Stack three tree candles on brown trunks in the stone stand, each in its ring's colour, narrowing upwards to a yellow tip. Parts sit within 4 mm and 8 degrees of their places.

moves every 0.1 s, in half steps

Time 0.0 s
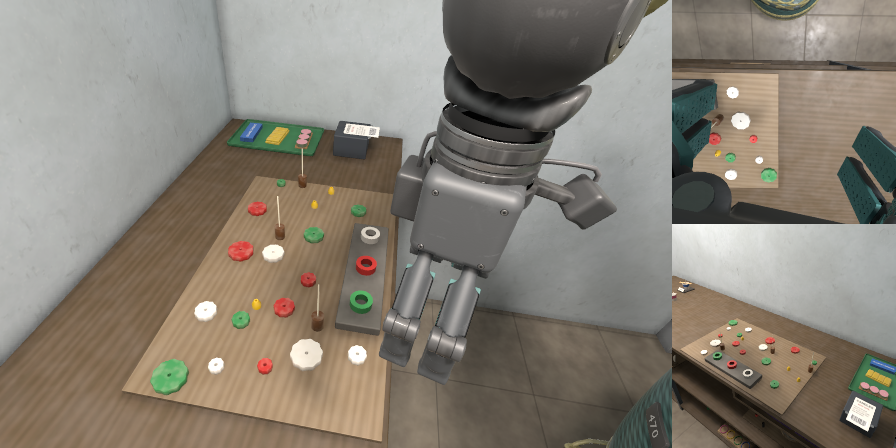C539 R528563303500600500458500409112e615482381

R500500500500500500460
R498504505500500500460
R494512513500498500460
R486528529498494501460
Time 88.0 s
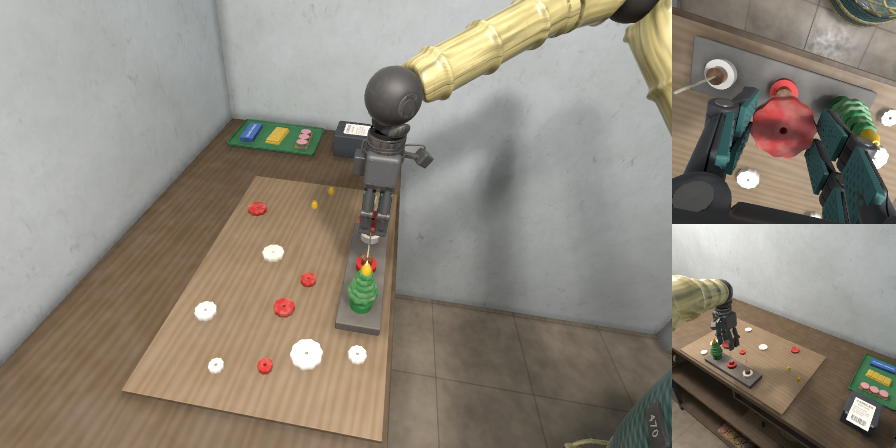C539 R526608390500600500485500401054e631514437

R500532500
R502548499e487520510
R499560498e481524512
R500566500e480522508
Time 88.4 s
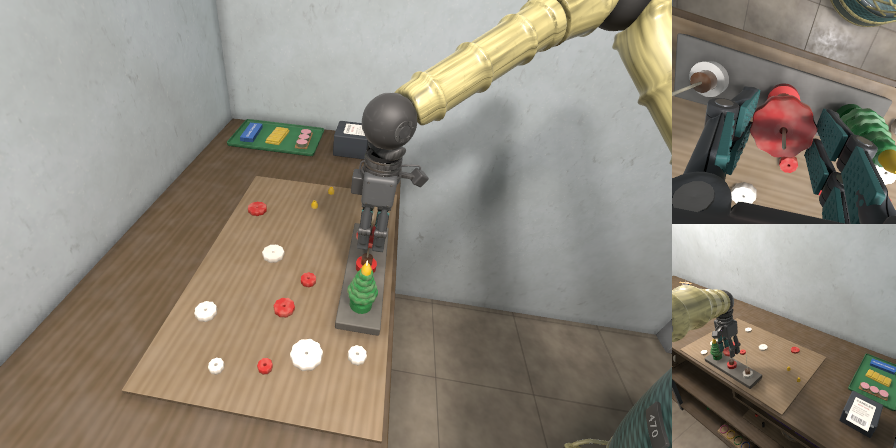C539 R526619390500600500485500401054e628517438

R500562500e479520506
R501548497
R501534497
R500520500
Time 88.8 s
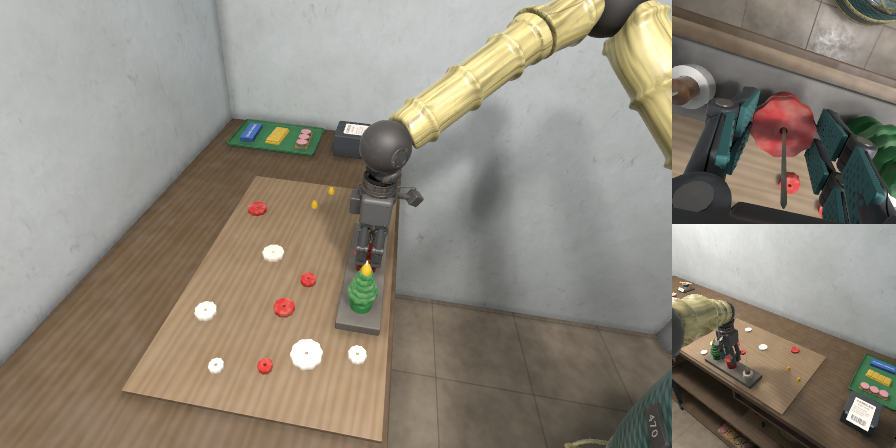C539 R527629390500600500485500401054e624520439

R500512500
hold
hold
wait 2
R499502498500500500512
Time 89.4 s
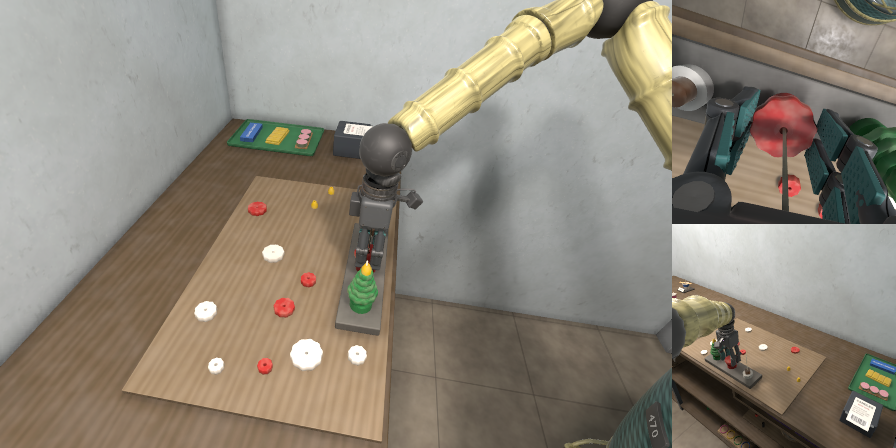C539 R527630390500600500485500401054e623521439

hold
hold
hold
R498492501
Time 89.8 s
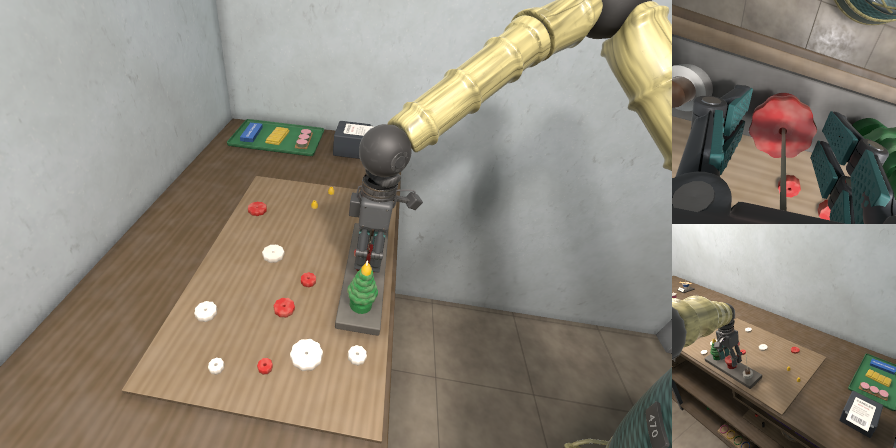C539 R527630390500600500485500401066e623521439

R496480501
R479472506
R452468515e478504494
R427474527500500500492e462512491
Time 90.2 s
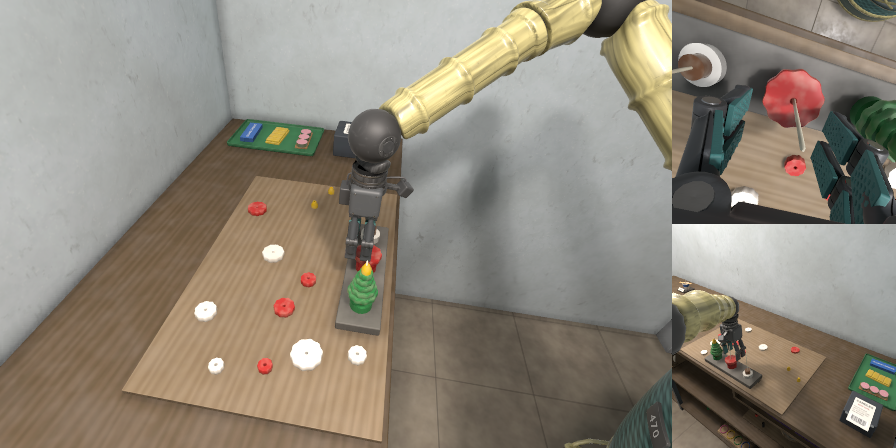C539 R519624392500600500485500401066e622520438

R413484541e451518489
R409494553e446524489
R411504563e448532493
R414512570e448538494
